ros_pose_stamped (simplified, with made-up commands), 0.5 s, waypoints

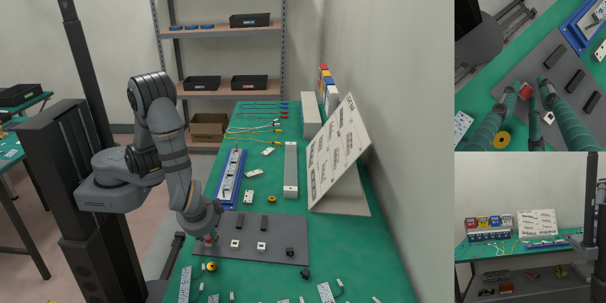R 384 -105 41, 0 47 -88, 1 88 47, 36. Base. Camera 599 -778 734, -17 85 -50, 98 16 -7
pose: {position: {x: 0.3839, y: -0.1051, z: 0.0413}, orientation: {x: -0.003, y: -0.971, z: -0.241, w: 0.000}}
gripper: {position: 0.0357}
base: {forward: 0.0000, left: 0.0000, turn_left: 0.000}

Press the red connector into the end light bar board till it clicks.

pose: {position: {x: 0.3839, y: -0.1050, z: 0.0414}, orientation: {x: -0.003, y: -0.971, z: -0.241, w: 0.000}}
gripper: {position: 0.0193}
